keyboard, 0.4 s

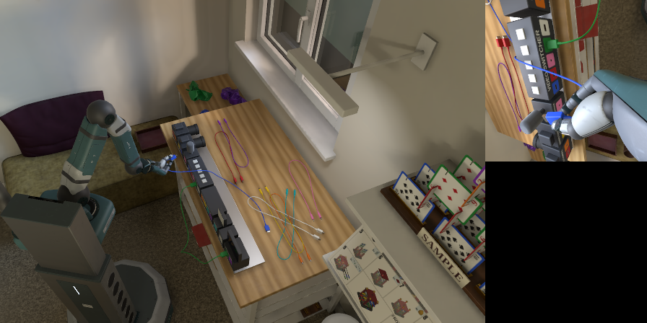R -295 1397 1237, 49 6 87, 14 98 -14, 0, tips 15 34 125, 16 54 126, 6 45 63. Base. Camera 2351, 3 75 66, 100 -4 0

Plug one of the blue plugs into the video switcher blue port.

> d5 f80 w12 x1
